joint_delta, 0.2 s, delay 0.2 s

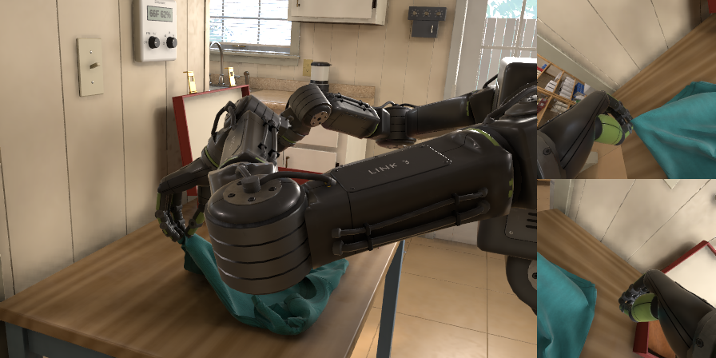R joints 67 36 -67 109 37 -87 64, 536 -120 143, 6 -1 -100, 100 -1 6, 0, tips 14 43 124, 22 52 126, 4 51 125, -12 51 121, -28 53 109. L joints 71 39 -72 110 41 -85 66, 532 130 146, 5 1 -100, -100 0 -5, 0, tips 16 -45 122, 20 -59 125, 4 -55 123, -13 -52 121, -28 -55 109. Torso joints 448. Base. Camera 123 806 461, 36 -89 -27, -92 -38 4

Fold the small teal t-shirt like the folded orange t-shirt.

R486436480410458519518514t500488501i500509500m500511501r500511500l500511500 Lt501490496i500511496m500502499r500499500l500500500 B500500500
